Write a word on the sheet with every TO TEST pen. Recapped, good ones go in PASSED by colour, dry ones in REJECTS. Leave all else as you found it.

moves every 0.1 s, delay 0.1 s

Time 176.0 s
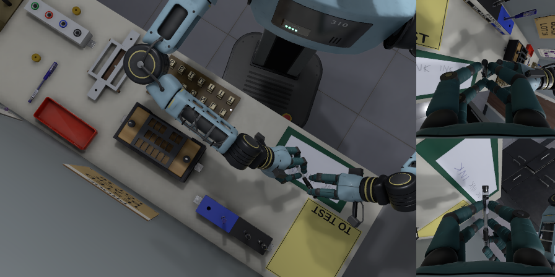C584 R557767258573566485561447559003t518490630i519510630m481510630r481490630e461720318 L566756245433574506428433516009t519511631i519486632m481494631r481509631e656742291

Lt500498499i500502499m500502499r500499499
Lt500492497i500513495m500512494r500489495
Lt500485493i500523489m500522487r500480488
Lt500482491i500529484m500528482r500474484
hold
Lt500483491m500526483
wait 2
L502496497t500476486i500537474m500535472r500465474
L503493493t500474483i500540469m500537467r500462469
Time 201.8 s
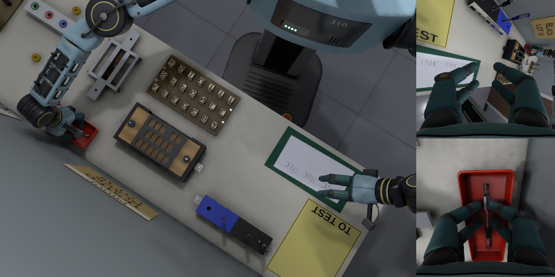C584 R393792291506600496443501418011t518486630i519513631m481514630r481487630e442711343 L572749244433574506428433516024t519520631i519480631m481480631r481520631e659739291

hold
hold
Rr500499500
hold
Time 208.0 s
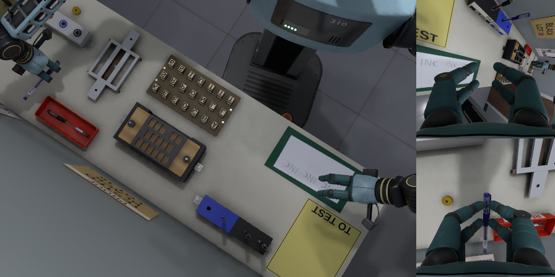C584 R383774329510599497572490432006t518491631i519512631m481511631r481489631e438701376 L572749244433574506427433516024t519520631i519480631m481480631r481520631e659739291

R568457471500532480500 L501500501499501500500
R569460471502532478500 L499501503495506502500
R569463471503532477500 L497502505490512505500
R569467470505531477500 L493505509481523509500
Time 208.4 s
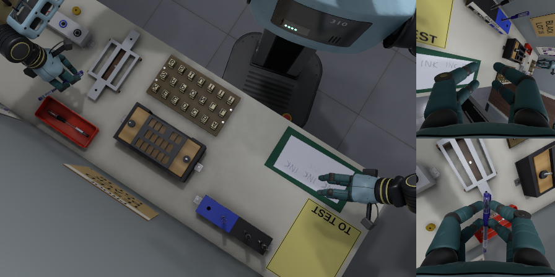C584 R403762320527596491544479413006t518491631i519512631m481511631r481489631e439699382 L572749245432573506429433520024t519520631i519480631m481480631r481520631e659739291

R569470470506530477500 L490507512473532512500
R570473470507530476500 L487508514465538515500
R570476470509529475500 L486509515461540517500
R570479471510528474500 L486509516458540518500
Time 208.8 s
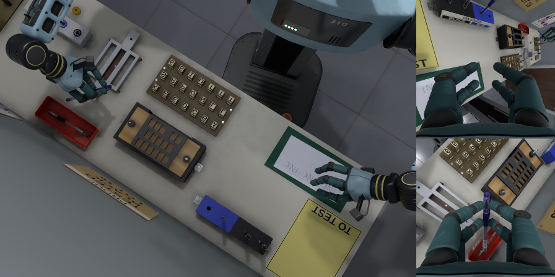C584 R425752310545588484506479402006t518491631i519512631m481511631r481489631e439698384 L568752249425566510453437562024t519520631i519480631m481480631r481520631e659742294

R569482471512527474500 L485510516457538520500
R569486471513526474500 L485510516455537520500
R569490470514525473500 L485510516454535521500
R570493470516524473500 L485510516452533522500
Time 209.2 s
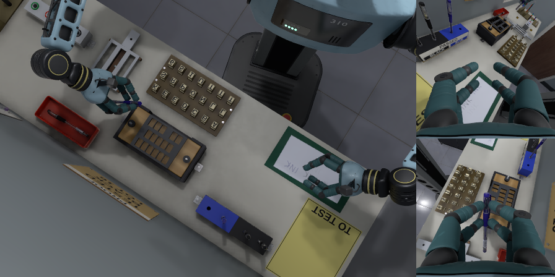C584 R448746299562575478472495404006t518491631i519512631m481511631r481489631e439698384 L562755254417554516501472596024t519520631i519480631m481480631r481520631e657747299

R570496470517523472500 L485510516452531523500
R570499470518521472500 L485510516451529524500
R569502470519520472500e496505477 L485510516450527524500e490511512
R569505470520519472500e496505472 L484510516449525525500e481518519
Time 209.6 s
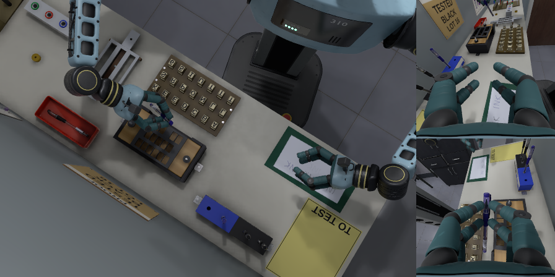C584 R471745289577558473452524416006t518491631i519512631m481511631r481489631e438700379 L557758259411540521534530589024t519520631i519480631m481480631r481520631e653753305

R569508470521517472500 L484510516448523525500
R569512470522516472500 L484510516448520526500
R569516470523514472500 L484509517447518527500
R569520471523512472500e505530457 L485510517447516527500
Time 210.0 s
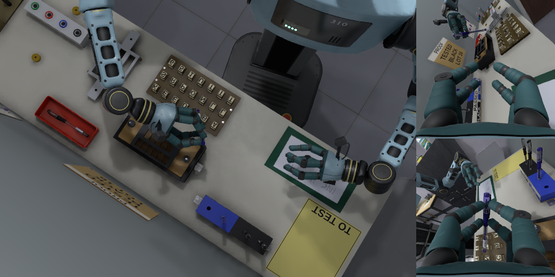C584 R496748277588536469452562438006t518491631i519512631m481511631r481489631e437703366 L551761265406524526532587538024t519520631i519480631m481480631r481520631e645760313

R569522471524511472500t500505498i500492497r500506498e512547457 L485510516448514527500
R568525471524509472500e519559462 L484509515454511525500
R564526472523508473500e526564466 L483507514462507521500
R553523477519506478500e527556473 L481505512473504514500
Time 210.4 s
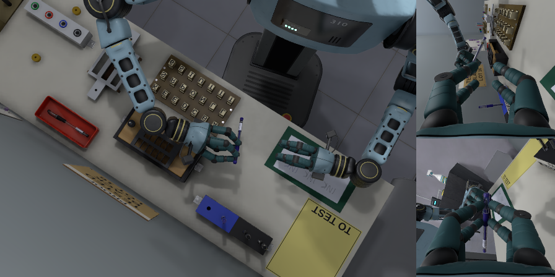C584 R515754268593519467468585459005t518491631i519512631m481511631r481489631e440714355 L546764270405511530508599489024t519520631i519480631m481480631r481520631e640762317

R540518483514505483500e524543481 L480503510484502508500
R525511490509503490500e516526489 L480502509492501504500
L480501508
L486501506
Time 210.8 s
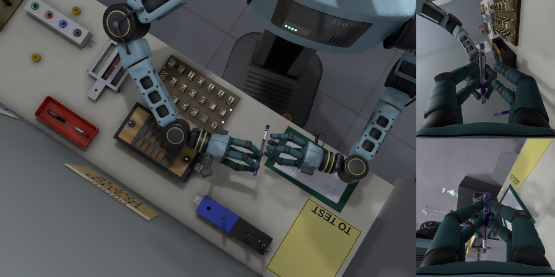C584 R528759262594507466483595474005t518491631i519512631m481511631r481489631e447729347 L539765273405507530497596471024t519520631i519480631m481480631r481520631e635764320

hold
hold
hold
hold
L501497502502500499500t500499500i500502500m500503499r500498500
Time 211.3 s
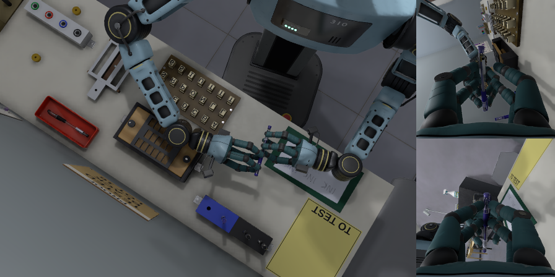C584 R528760262593506465484595474005t518491631i519512631m481511631r481489631e448731347 L536765274405507530497595470024t519520631i519480631m481480631r481520631e633765320

L501495502503499499500t500496499i500507498m500508498r500493498
L501495502503499499500t500496500i500504500m500505500r500496500
Lt500496501i500504501m500504501r500496501
Lt500497501i500503501m500503501r500498501
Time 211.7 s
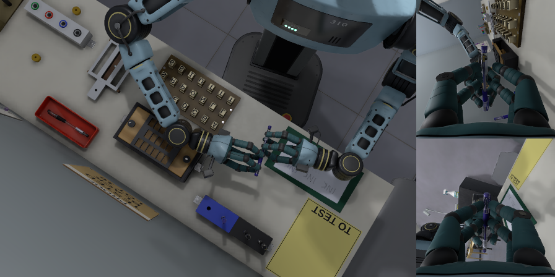C584 R528760261593506465484595474005t518491631i519512631m481511631r481489631e448731347 L536764274405507530499596473017t519517630i519484630m481485630r481516630e633765320

Lt500496501i500504501m500504501r500497501
Lt500495500i500505500m500505500r500495500
Lt500494500i500505500m500505500r500495500
Lt500494500i500506500m500501500r500497500
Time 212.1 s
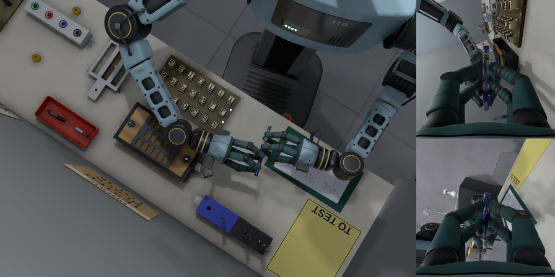C584 R528760261593506465484595475005t518491631i519512631m481511631r481489631e448731347 L536764274405507530499596473009t519513631i519488631m481488632r481513631e633765320

Lt500497499i500504498m500505498r500496498
Lt500495497i500509495m500510495r500491496
Lt500492495i500514493m500515493r500486494
Lr500487494
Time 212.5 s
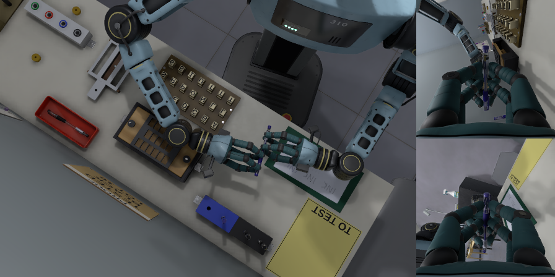C584 R528760262593506465484595475005t518491631i519512631m481511631r481489631e448731347 L536764274405507530499596473006t519511632i519489631m481489632r481511631e633765320

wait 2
Rt500503499i500496498m500497499r500503499
Rt500501500i500501500m500499500r500499500
Rt500498500i500502500m500502500r500498500
Rt500496500i500504500m500504500r500496500
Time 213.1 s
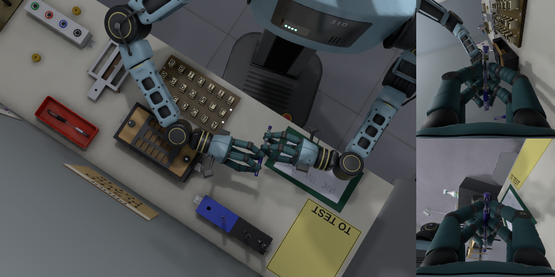C584 R528760261593506465484595475007t518490631i519514631m481512631r481488631e448731347 L536764274405507530499596473005t519511631i519490631m481490631r481511631e633765320

Rt500495500i500504500m500505500r500496500
Rt500495500i500503500m500503500
Ri500501500
Ri500499500
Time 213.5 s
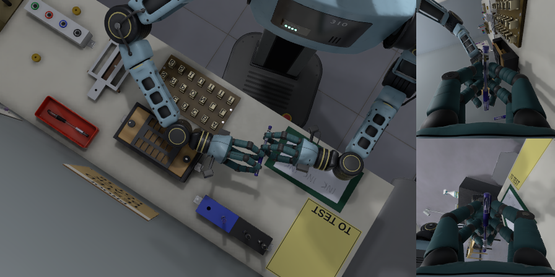C584 R528760261593506465484595475016t518485631i519517631m481516631r481484631e448731347 L536764274405507530499596473005t519511631i519490631m481490631r481511631e633765320

R500499501501501501500t500496500i500503500m500504500r500496500 L500500501499501499500
R499498501502501503500 L500501500496501497500
R497497500505502508500e494490503 L500502498492503494500
R496496500509504513500e491483502 L500503495486505491500
R494494499514505519500e488473500 L500504493481507487500
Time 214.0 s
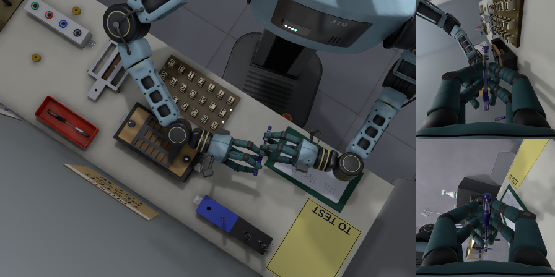C584 R528760262593510464481595477023t518481631i519520631m481519631r481481631e447729347 L536764274405511531501595470005t519511631i519490631m481490631r481511631e634765319

R493492499517507523500e487463494 L499505490476508483500
R492490498519508525500 L499504488473509481500
R491490497519509527500 L499503487472509480500
R491491497519509526500 L500501486473509480500
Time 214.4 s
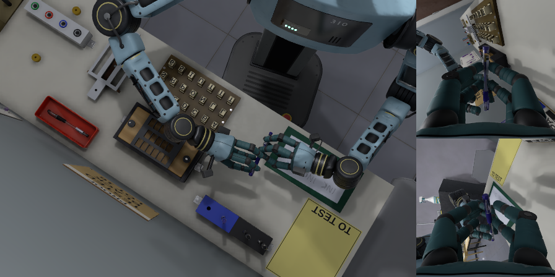C584 R526758261585538463458591496024t518480631i519520631m481520631r481480631e443718346 L536767271412534533512584447005t519511631i519490631m481490631r481511631e635762309

R491493497517508524500 L500500487475509482500
R493495497515507520500 L500498489479507485500
R495496498511505516500 L500498492484505489500
R497497499507504510500 L500498495490503493500
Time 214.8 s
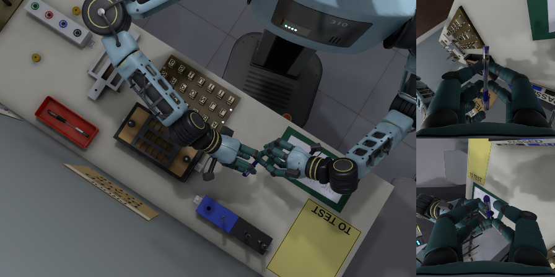C584 R522757260566568467434573519024t518480631i519520631m481520631r481480631e443701338 L536768266426562527521559422005t519511631i519490631m481490631r481511631e634757295

hold
hold
R500499501501500501500
hold
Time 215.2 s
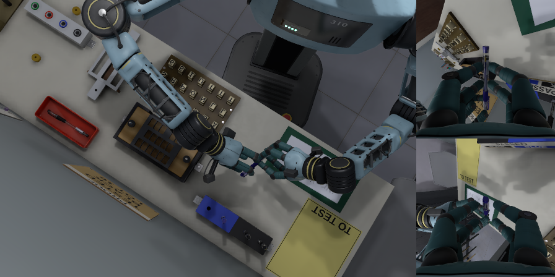C584 R521756260561573469431568524024t518480631i519520631m481520631r481480631e443699337 L536767265430567524522553418005t519511631i519490631m481490631r481511631e633756293

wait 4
L500499502
hold
R500500501
hold
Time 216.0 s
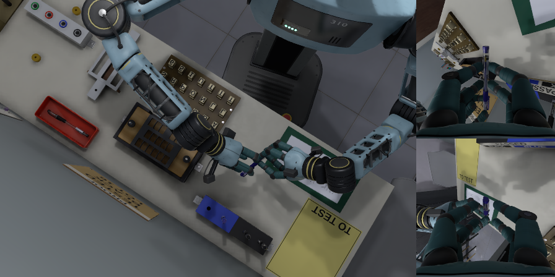C584 R521756260560574470430567525024t518480631i519520631m481520631r481480631e443699336 L535767265430567524522553418005t519511631i519490631m481490631r481511631e633756294

L500500501
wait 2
R501500500 Lt500488495i500520490m500521489r500480490
R502501500t500505500i500495500m500495500r500506500 Lt500483492i500527484m500528483r500473484
hold
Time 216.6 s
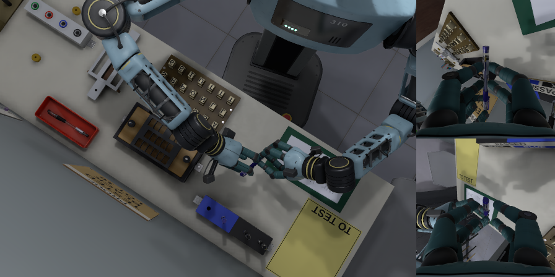C584 R521756260560574470430567525024t518481631i519520631m481520631r481480631e443699336 L535767265430567524522553418004t519511631i519490631m481490631r481511631e633756294

R501500500t500505500i500495500m500495500r500506500
Rt500505500i500495500m500495500r500506500 Lr500473484
Rt500505500i500495500m500495500r500506500
Rt500505500i500495500m500495500r500506500
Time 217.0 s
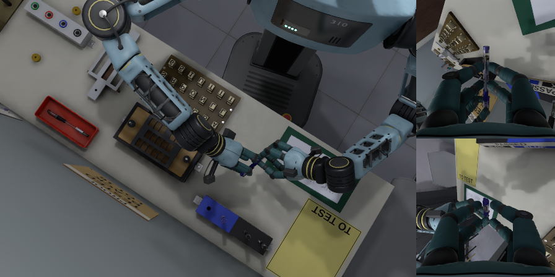C584 R521757259560574470430567525011t518487631i519514631m481514631r481487631e443699336 L535767265430567524522553418004t519510630i519491630m481491631r481510631e633756294

Rt500505500i500495500m500495500r500506500
Rt501500500i500500499m500495500r500506500
Ri500500499m500495500
Rt500503499i500497499m500499500r500502499
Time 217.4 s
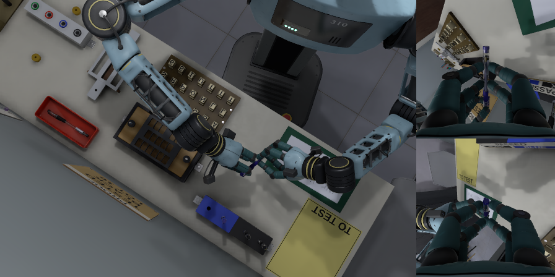C584 R521757259560574470430567525008t519489632i519513632m481508631r481494632e443699336 L535768265430567524522553418003t519510630i519491630m481491631r481511631e633756294

Rt500511496i500486495m500489495r500511494
Rt500517492i500476489m500480488r500521487
Rt500520489i500470483m500473483r500527482
hold
Rm500475484
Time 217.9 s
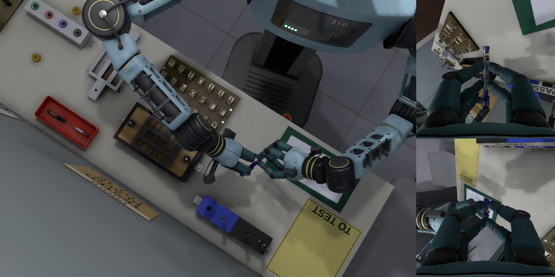C584 R521757259560574470430567525004t519492631i519512631m481506630r481496630e443699336 L535767265430567524522553418003t519510630i519491630m481491631r481510631e633756294

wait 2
R497497498t500525484i500461472m500466473r500534472
R494494496t500528482i500458468m500463469r500537468
R490491493i500458467
R487489490499500500500t500528481m500463468r500537467
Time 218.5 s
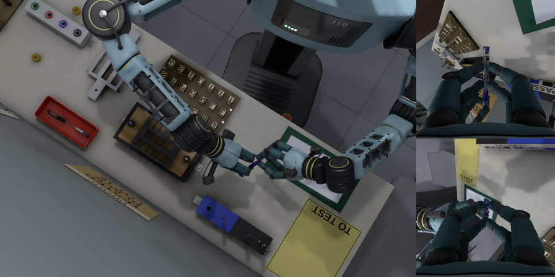C584 R520755258560574470430567525003t519492630i519511631m481506630r481496630e443699336 L535767265430567524522553418003t519510630i519491630m481491631r481510631e633756293

R487489491
R488489491
R488490492
R489490492
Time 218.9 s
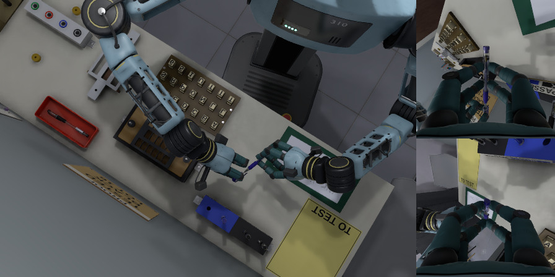C584 R516752255560574470430567524003t519492630i519512631m481506630r481496630e443699336 L535767265430567524522553418003t519510630i519491630m481491631r481510631e633756294

hold
R497496498
hold
hold
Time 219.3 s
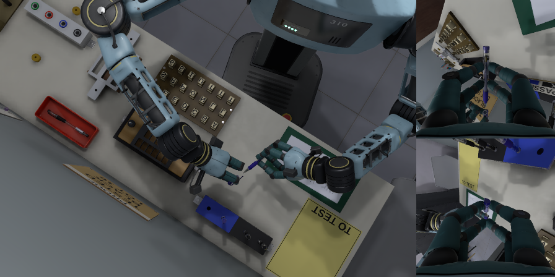C584 R513750253560574469430567524003t519492630i519512631m481506630r481496630e443699336 L535767265430567524522553418003t519510630i519491630m481491631r481510631e633756294

hold
Rt500526484i501459469m500464471r500536470 L506502503502498499500t500479489i500531479m500533478r500467478
Rt500525485i501460471m500465473r500535472 L512505504505494498500t500478488i500533478m500534477r500466476
Rt500524486i501461472m500466474r500534473 L520506500514483494500i500533477m500534476
Ri501462473m500467475r500533474 L526506493524471491500r500465476e512504515
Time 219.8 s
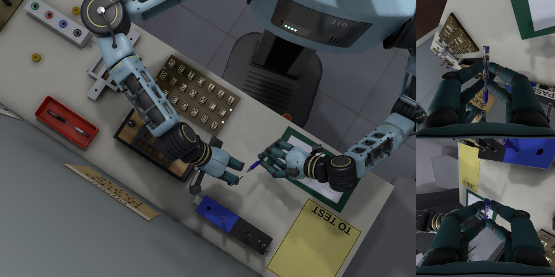C584 R513750253560574469430567524003t519492630i519512631m481506630r481496630e443699336 L537768266430567524526555421003t519510630i519491630m481491631r481510630e634757295

Rt500523486i501462473 L531504487532462489500e510504516
Ri501462474m500468476r500532475 L533504484536457488500
L533504484538455489500
L533504484539453489500
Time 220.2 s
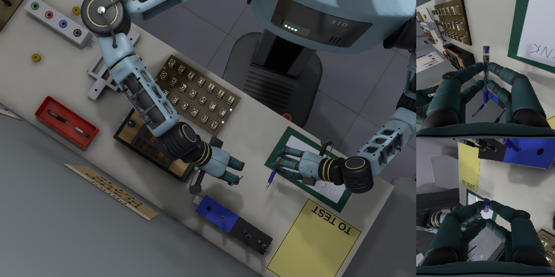C584 R513750253560574469430567524003t519492630i519512631m481506630r481496630e443699337 L547770261430569518560571462003t519510630i519491630m481491631r481510630e639758300

L534504484539453490500
Rt500523487i501463474 L534504483539453491500
L534504483539452493500e502505514
Re501497498 L533504483538452494500e499505514
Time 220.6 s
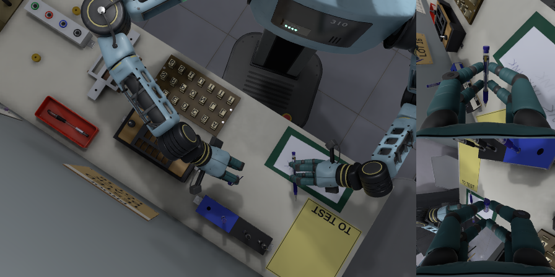C584 R513750253560574469430567524003t519492630i519512631m481506630r481496630e443699336 L558771255430571511570564531003t519510630i519491630m481491631r481510630e642758305

L533504484538452495500e498505514
L533504484538452496500e497504512
L533504484538452497500e496504510
L531505484536454498500e494505508
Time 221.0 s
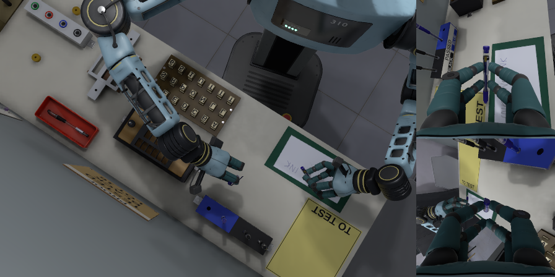C584 R513750253560574469430567524003t519492630i519512631m481506630r481496630e443698336 L569773249431572504540534585003t519510630i519491630m481491631r481510630e642760309

L525507488529463498500
L518511492521473499500
L511515496512484499500
L506516498506491500500
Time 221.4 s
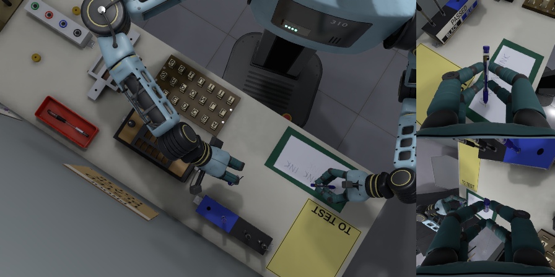C584 R513750253560574469430567524003t519492630i519512631m481506630r481496630e443698336 L577776244432573499502503600003t519510630i519491630m481491631r481510630e640761312

L502512500
Rt500522488i501463474m500468477r500532476
Ri501463474
Rt500522487i501463474
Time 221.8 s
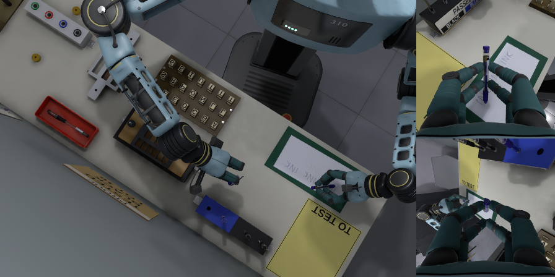C584 R513750253560574469430567524003t519492630i519511631m481506630r481496630e443698336 L578780244432573498496499600003t519510630i519491630m481491631r481510630e640762314

Ri501463474
Ri501463474
Ri501463474 L501500501
Ri501463474 L501501501
Ri502463474 L500502501
Ri502463474 L500502501
Ri502463474 L500502501
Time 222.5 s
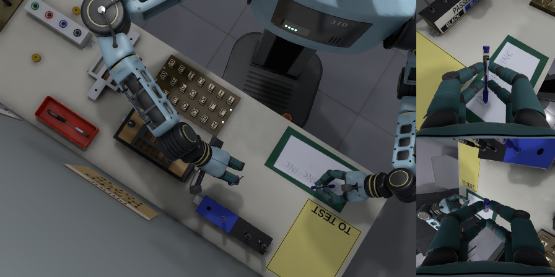C584 R513750253560574469430567524003t519492630i519511631m481506630r481496630e443698336 L578780244432573498496500600003t519510630i519491630m481491631r481510630e640762315

Ri502463474 L500502501
Ri502463474 L500503501
Ri502463474
Ri502463474 L501502501
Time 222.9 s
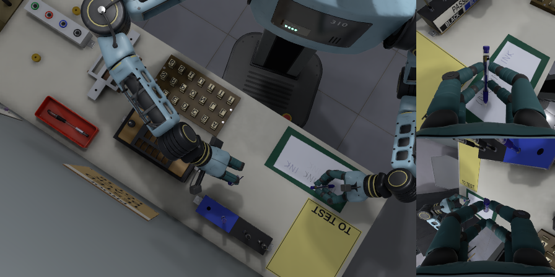C584 R513750253560574469430567524003t519492630i519511631m481506630r481496630e443698336 L578781244432573498496500600003t519510630i519491630m481491631r481510630e640762315

Ri502463474 L501503501
Ri502463474
Ri502463474 L501499501
Ri502463474
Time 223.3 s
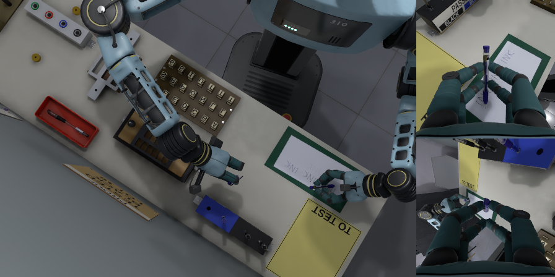C584 R513750253560574469430567524003t519492630i519511631m481506630r481496630e443698336 L578782244432573498496500600003t519510630i519491630m481491631r481510630e640762315

Ri502463474
Ri502463474
Ri502463474
Rt499522488i502463474
Ri502463473
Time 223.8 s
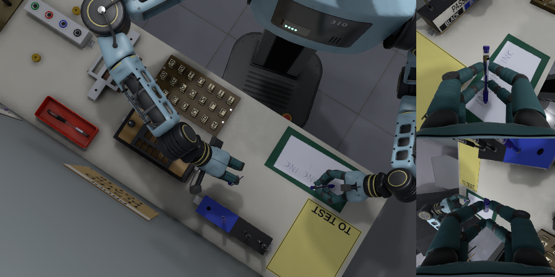C584 R513750253560574469430567524003t519492630i519511631m481506630r481496630e443698336 L578781244432573498496500600003t519510630i519491630m481491631r481510630e640762315

Ri502463473 L500500500
Rt500522488i502463473 L501501501
Ri502463474 L502501504
Ri502463474 L504500507
